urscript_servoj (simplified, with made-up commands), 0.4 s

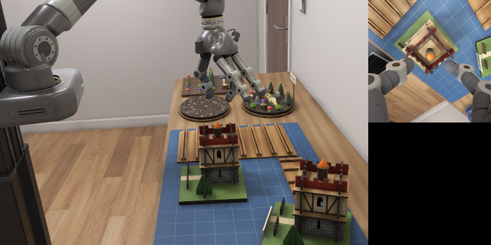R joints -48 58 -85 111 36 85 -28, 556 -99 267, 3 -5 -100, 59 -80 6, 48, tips 0 -37 176, 30 122 160, 0 34 178, -30 122 158. Torso joints 857. Base. Camera 357 -1173 624, 8 92 -37, 99 -12 -8
servoj([-0.8411, 1.0110, -1.4840, 1.9293, 0.6269, 1.4885, -0.4924])
rq_move(175)
set_thumb([0.000, -0.037, 0.176])
set_index([0.030, 0.122, 0.160])
set_middle([0.000, 0.034, 0.178])
set_ring([-0.030, 0.122, 0.158])
set_torso([0.857])
set_base([0.000, 0.000, 0.0000])

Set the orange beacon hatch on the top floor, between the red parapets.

servoj([-0.8574, 1.0048, -1.4982, 1.8981, 0.5932, 1.5250, -0.4679])
rq_move(174)
set_index([0.030, 0.126, 0.155])
set_middle([0.000, 0.035, 0.178])
set_ring([-0.030, 0.124, 0.157])
set_torso([0.858])
set_base([0.000, 0.000, 0.0001])
